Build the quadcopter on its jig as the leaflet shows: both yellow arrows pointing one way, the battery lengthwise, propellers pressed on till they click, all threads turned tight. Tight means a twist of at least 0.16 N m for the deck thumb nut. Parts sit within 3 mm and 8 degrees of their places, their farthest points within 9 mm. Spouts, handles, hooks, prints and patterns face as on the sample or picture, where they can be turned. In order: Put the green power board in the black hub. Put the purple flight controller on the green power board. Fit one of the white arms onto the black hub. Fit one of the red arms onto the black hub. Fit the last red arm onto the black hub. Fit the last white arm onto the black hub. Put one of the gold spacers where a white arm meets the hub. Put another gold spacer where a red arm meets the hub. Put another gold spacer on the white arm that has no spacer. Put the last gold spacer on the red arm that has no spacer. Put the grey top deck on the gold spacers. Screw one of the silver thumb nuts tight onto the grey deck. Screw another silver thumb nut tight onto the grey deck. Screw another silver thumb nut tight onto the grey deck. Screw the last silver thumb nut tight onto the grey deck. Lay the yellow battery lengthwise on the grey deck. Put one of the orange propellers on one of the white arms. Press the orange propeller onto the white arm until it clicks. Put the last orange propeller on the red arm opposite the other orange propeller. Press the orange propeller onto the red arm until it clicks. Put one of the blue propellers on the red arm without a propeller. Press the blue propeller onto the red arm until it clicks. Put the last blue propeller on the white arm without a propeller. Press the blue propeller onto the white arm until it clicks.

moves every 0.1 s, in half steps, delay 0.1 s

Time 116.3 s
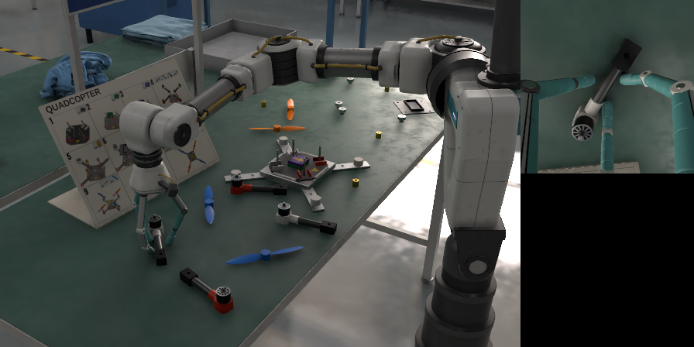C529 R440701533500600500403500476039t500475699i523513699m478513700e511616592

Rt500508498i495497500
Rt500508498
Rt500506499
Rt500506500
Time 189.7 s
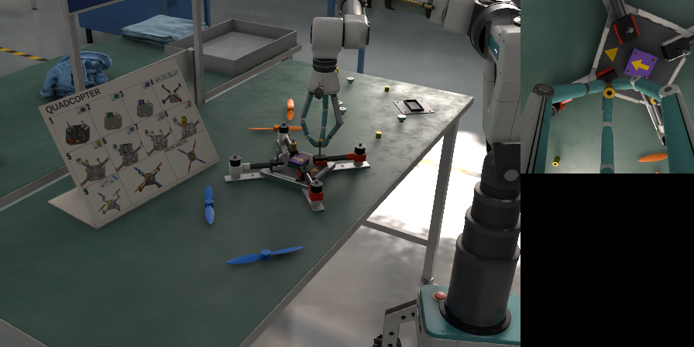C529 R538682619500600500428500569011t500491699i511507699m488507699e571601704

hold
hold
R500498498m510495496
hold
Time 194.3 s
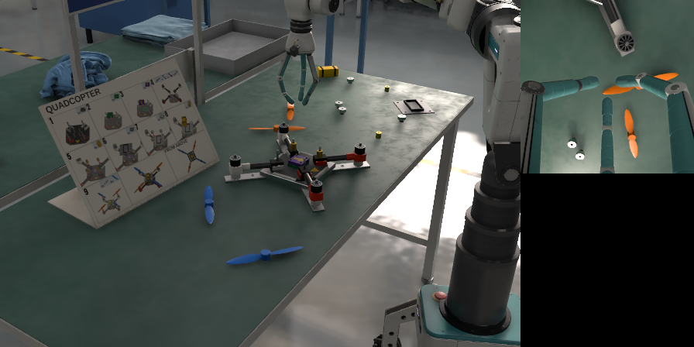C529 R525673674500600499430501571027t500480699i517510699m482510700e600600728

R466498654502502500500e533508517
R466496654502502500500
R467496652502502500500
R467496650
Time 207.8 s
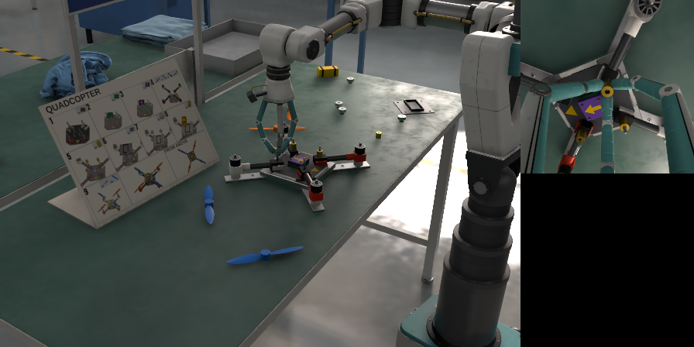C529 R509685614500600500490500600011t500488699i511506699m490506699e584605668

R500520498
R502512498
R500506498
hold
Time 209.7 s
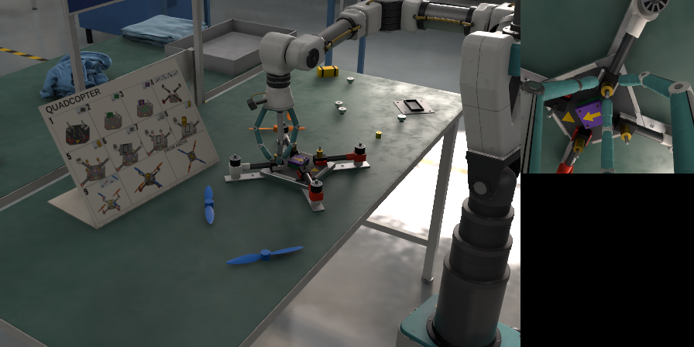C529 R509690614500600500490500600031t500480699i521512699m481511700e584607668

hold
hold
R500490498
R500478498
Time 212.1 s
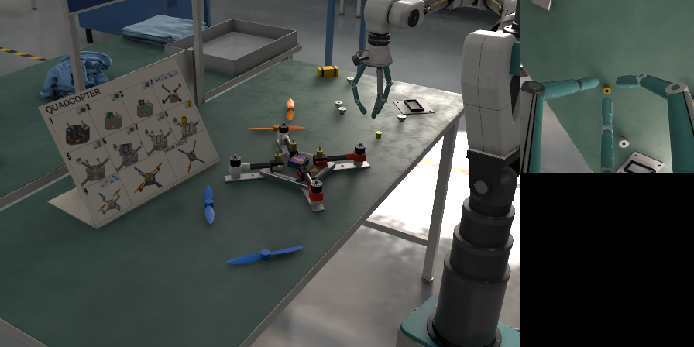C529 R580681668499600499490500600028t500480699i518511699m482510700e661602711

R518516512
hold
R500502498
hold
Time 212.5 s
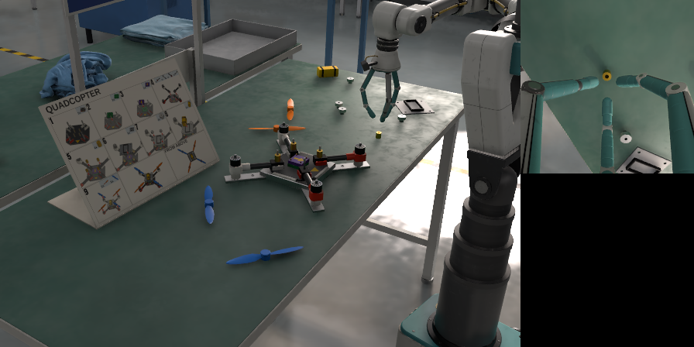C529 R586686672500600500490500600028t500480699i518511699m482510700e668605711

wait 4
R498496498
hold
hold
R499504496t500498500i501500500m499501500
R499512496502498500500
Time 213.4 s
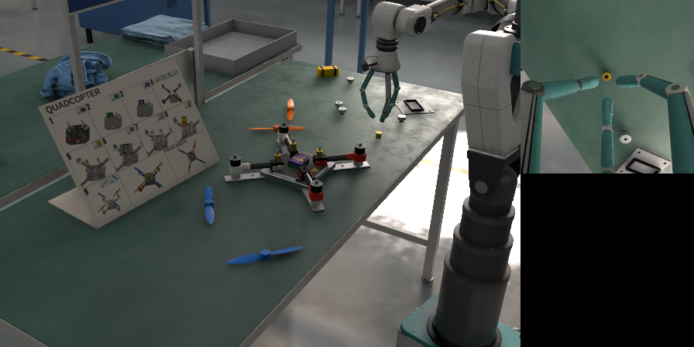C529 R586686672500600500490500600028t500480699i518511699m482510700e668605711

R499530496
R499546496
R500554498e504526501
R500556498e506526501
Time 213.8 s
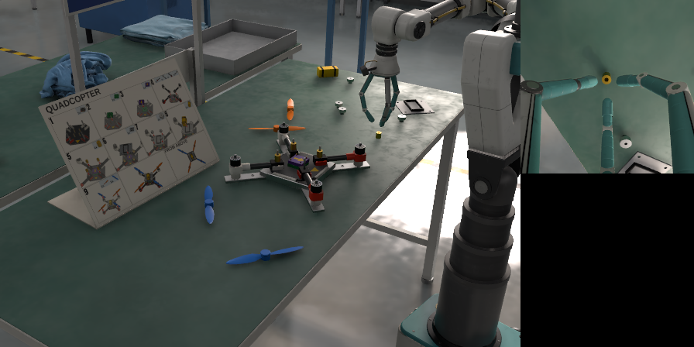C529 R585690672500600500489500599030t500478699i518511699m481511700e667607711

R500546498e502524498
R501536496e502520498
R501522496
R500512498
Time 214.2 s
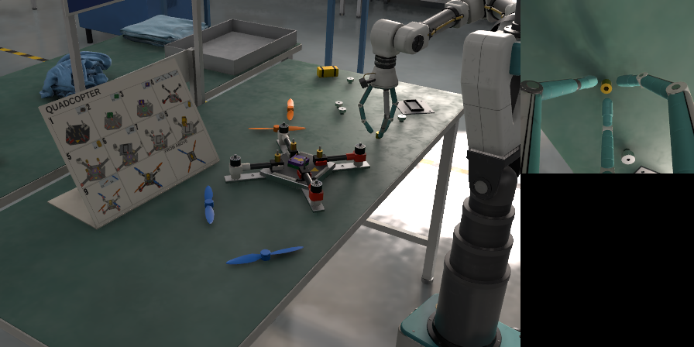C529 R585699672500600500489500599030t500478699i518511699m481511700e666611711

hold
hold
hold
Rt500502500i498499500m503498500
Rt500504500i496498500m505497500
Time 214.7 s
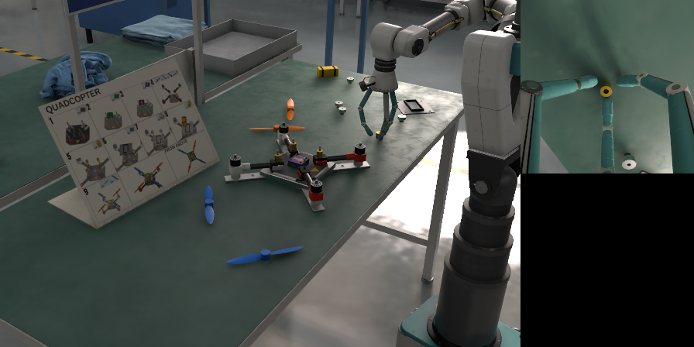C529 R585700672500600501489499599030t500478699i518511699m481511700e666612711

Rt500504500i496498500
Rt500504500i496498500m505497500
Rt500504500i496497500m505497500
Rt500504500i496497500m505497500
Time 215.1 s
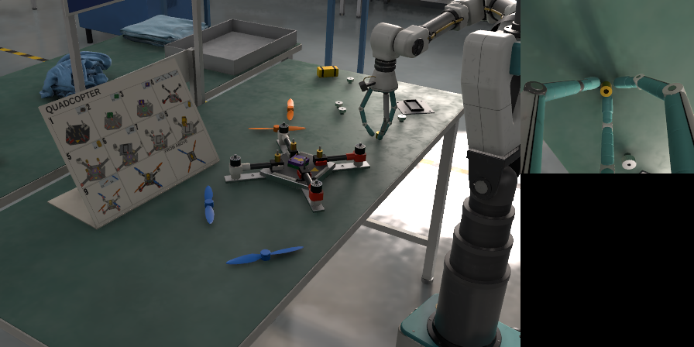C529 R585700672500600501489499599020t500483699i514508699m487508700e666612711

Rt500504500i496498500m505497500
Rt500501500i499500500m501499500
Rt500504498i494497497m506496497
Rt500508497i489493495m511493495
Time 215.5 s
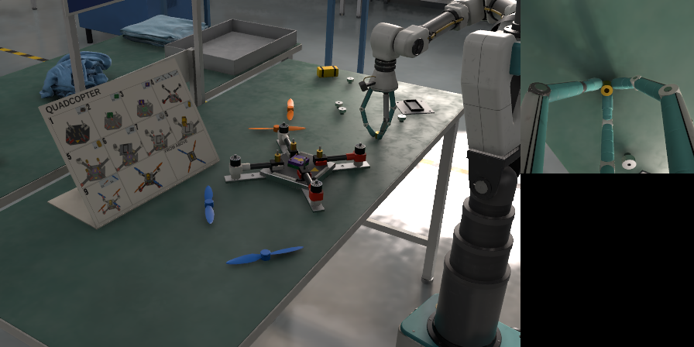C529 R585700672500600501489499599013t500486700i512507700m490506700e666612711

Ri489494496
hold
hold
R501490496
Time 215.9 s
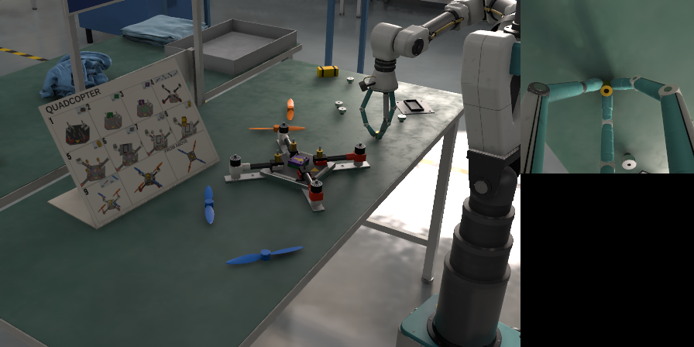C529 R585700672500600501489499599011t500486699i510506699m491505700e666612711

R501476496
R499446496
R495416495
R484390480e486442499
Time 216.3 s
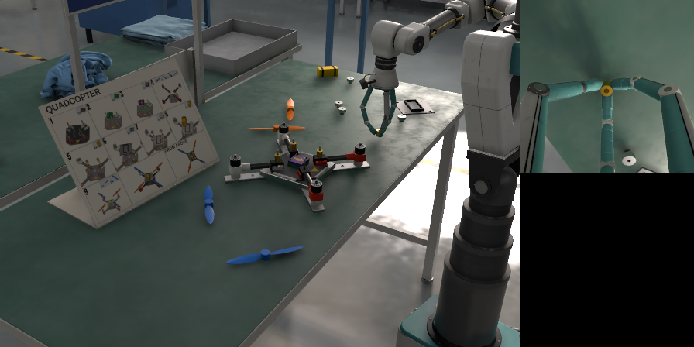C529 R586697671500600500489500599011t500486699i510506699m491505700e667611711

R468384459500498500500e460434498
R440402426500494500500
R415432399500490500500
R396462381498490498500
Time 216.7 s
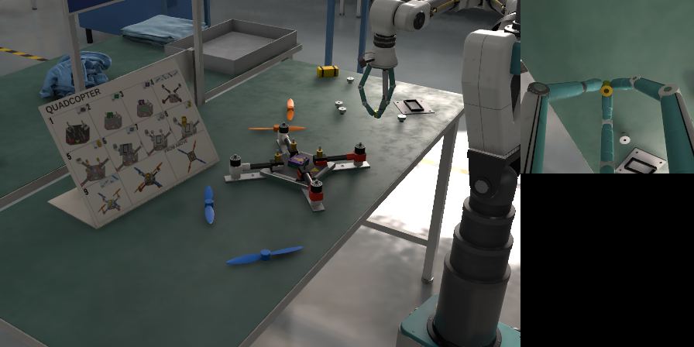C529 R581680666499600501488499599011t500486699i510506699m491505700e660601711

R388482371498490498500e334484464
R386494367500490500500e333490449
R386498367500488502500i491494497m511495496e339494437
R386498367500488502500
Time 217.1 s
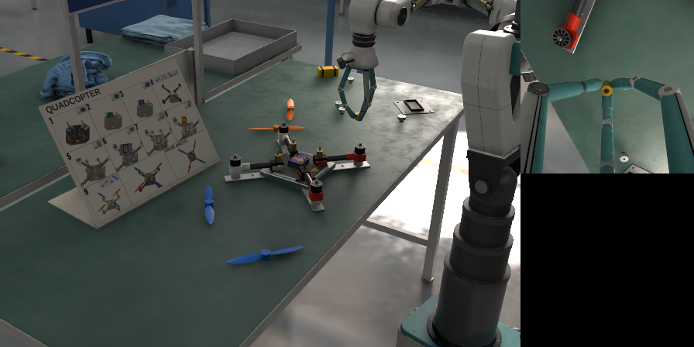C529 R563675646501600500482500598011t500486699i510506699m491505700e632597705

R386498367500488502500
R386498367500490502500
R388500369500490502500
R395502376500490502500i489495496m508493496
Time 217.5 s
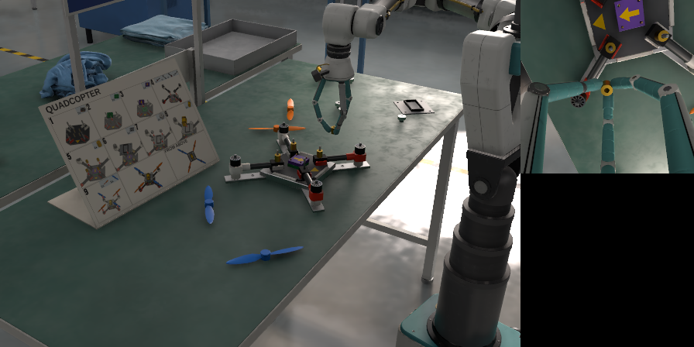C529 R544676625500600501476500597011t500487699i511505700m492506699e606597691

R406506389500490502500e407504403
R433512419e434506425
R459516449500496502500
R482514476
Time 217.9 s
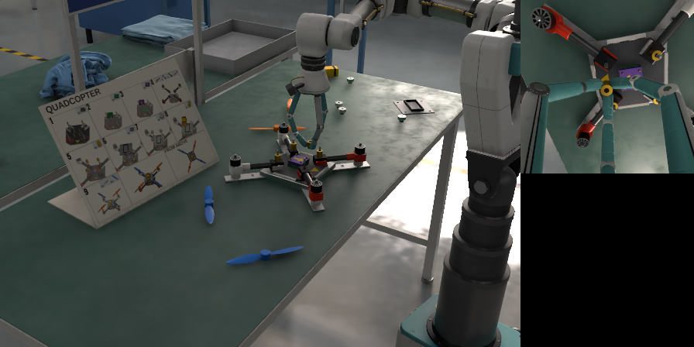C529 R528677606501600501471500596011t500486699i511505699m492506699e589598674

R493506493
hold
hold
Ri489496496m508492496
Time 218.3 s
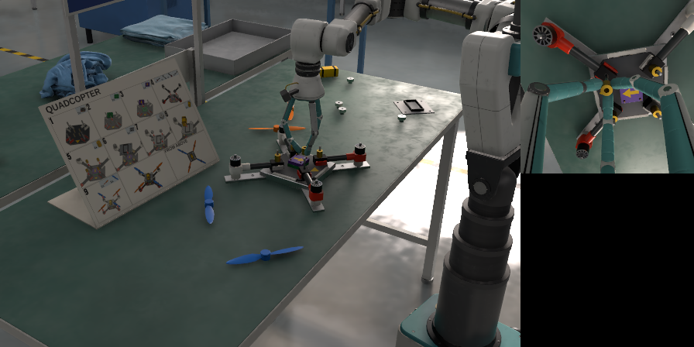C529 R526678603500600500470500595011t500486699i511505699m492506699e587599672

hold
hold
hold
hold
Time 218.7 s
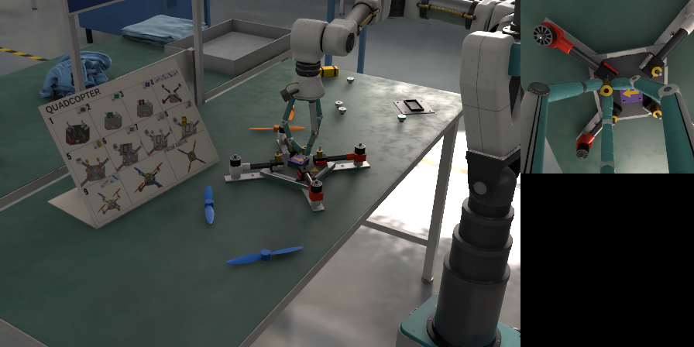C529 R526678603500600500470500595011t500486699i510506699m491505699e587599672

hold
R503502496
R502504498
R500512498
R500518498
R501520496
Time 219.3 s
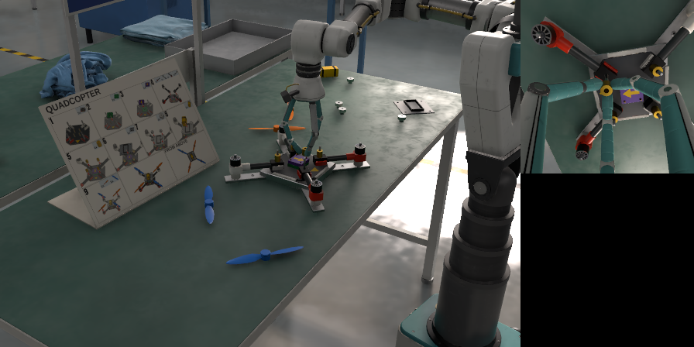C529 R526680604500600500470500595011t500486699i510506699m491505699e587599672

R501518496
hold
R500506498
hold
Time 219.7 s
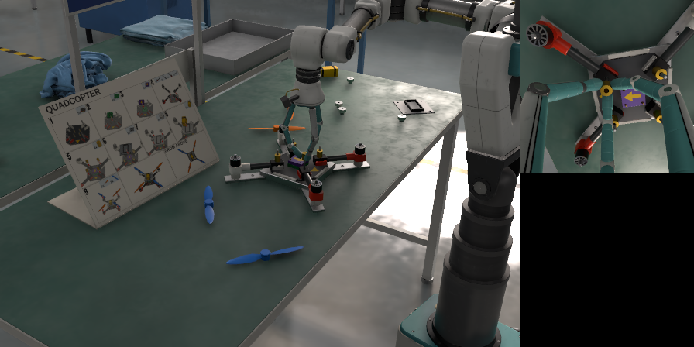C529 R526683603500600500470500595011t500486699i510506699m492505699e587601672

hold
hold
R500502498i490494496
R500506498
R500518498
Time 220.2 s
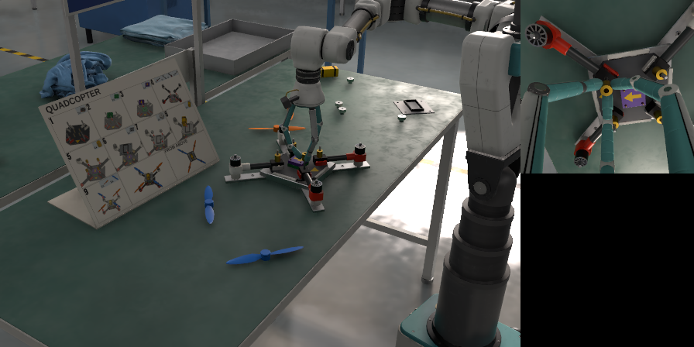C529 R526683603500600500470500595011t500486699i510505699m492505699e587602672

R500526498
R501532496
R501530496
R500522498
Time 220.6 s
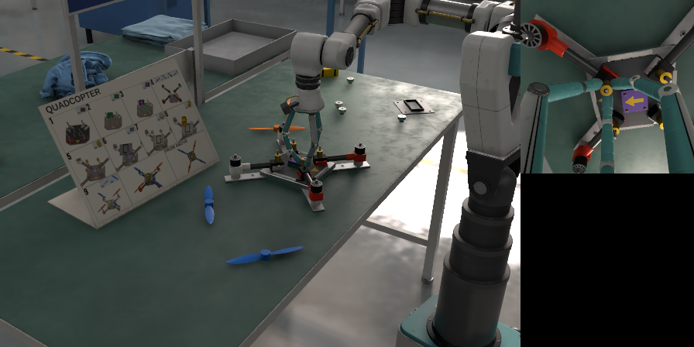C529 R526687603500600500470500595011t500486699i511505699m492505699e587604672

R500512498
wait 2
Rt500505498i493496497m506494497
Rt500502499i497499499m502498499
Rt500499500i501500500m499500500
Rt500499500i501501500m499501500
Rt500498500i501501500m498501500
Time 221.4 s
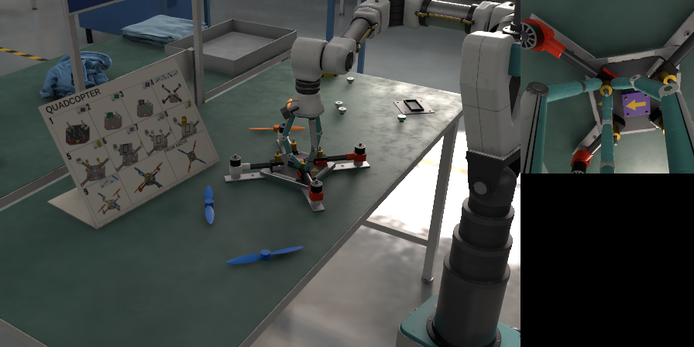C529 R526690604500600500470500595013t500485699i511505699m491505699e586605672

Rt500498500i502501500m498501500
Rt500495500i505503500m493504500
Ri505503500m491505500
Rt500498500i503503500m491505500
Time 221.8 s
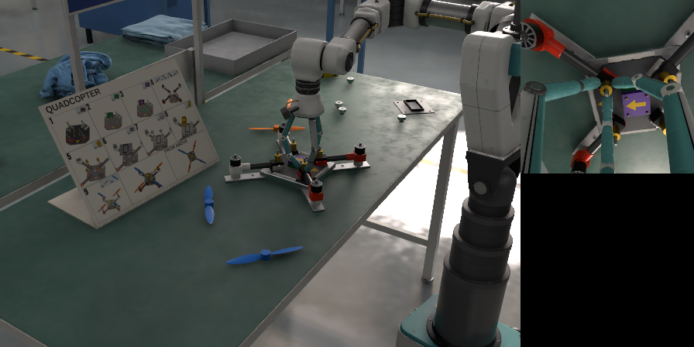C529 R526690604500600500470500595019t500482699i514507699m488507699e586606672

Rm497502500
Rm501500500
Rm502499500
hold
hold
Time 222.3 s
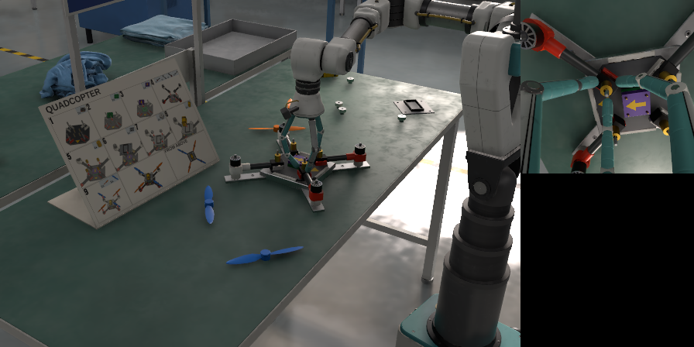C529 R526690604500600500470500595028t500480699i517510699m482511699e586606672

R500490498t500493500i506504500m494503500
R500478498t500488500i511506500m489506500
R500454498t500484500i515508500m486508500
R502436498m490506500
R512434511
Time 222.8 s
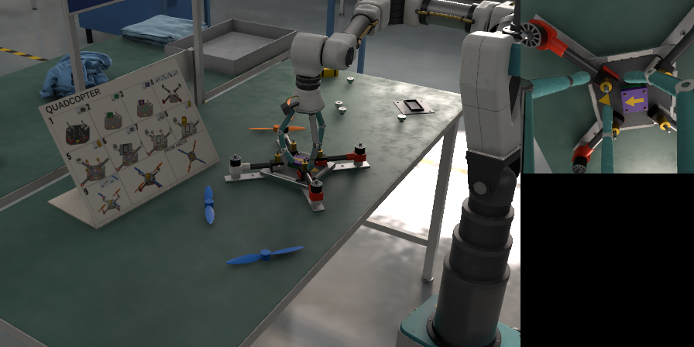C529 R526685604500600500470500595058t500464699i530517699m470518699e587604672

R527448528
R553468562500502500500e553478560
R575484591500504500500e584484589
R595494615500506498500
